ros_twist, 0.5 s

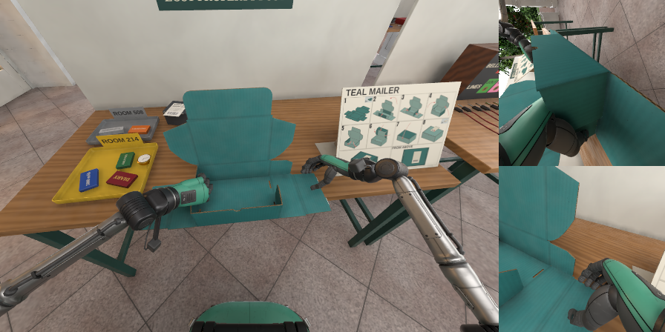R 514 -203 819, -2 50 -86, 95 27 14, 50, tips 15 14 124, 21 79 126, 4 80 125, -12 80 121, -27 82 109. L 480 166 814, 80 17 -58, -11 98 13, 0, tips 13 -38 122, 22 -51 126, 5 -51 121, -13 -48 121, -28 -50 109. Base. Head 0 39. Camera 145 0 1279, 68 0 -73, 0 -100 0

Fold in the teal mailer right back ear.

right_twist: {linear: {x: 0.053, y: 0.050, z: 0.005}, angular: {x: 0.01, y: 0.00, z: 0.00}}
right_gripper: {position: 0.070}
right_thumb: {thumb_x: 0.000, thumb_y: -0.021, thumb_z: 0.000}
right_index: {index_x: 0.000, index_y: 0.018, index_z: 0.001}
right_middle: {middle_x: 0.000, middle_y: 0.019, middle_z: 0.000}
right_ring: {ring_x: 0.000, ring_y: 0.017, ring_z: 0.000}
right_little: {little_x: 0.001, little_y: 0.016, little_z: -0.001}
left_twist: {linear: {x: -0.003, y: 0.000, z: 0.002}, angular: {x: 0.01, y: -0.01, z: 0.00}}
left_gripper: {position: 0.000}
left_thumb: {thumb_x: 0.000, thumb_y: 0.000, thumb_z: 0.000}
left_index: {index_x: 0.000, index_y: 0.000, index_z: 0.000}
left_middle: {middle_x: 0.000, middle_y: 0.000, middle_z: 0.000}
left_ring: {ring_x: 0.000, ring_y: 0.000, ring_z: 0.000}
left_little: {little_x: 0.000, little_y: 0.000, little_z: 0.000}
cmd_vel: {linear: {x: 0.000, y: 0.000}, angular: {z: 0.000}}
head: {pan: 0.00, tilt: 0.00}
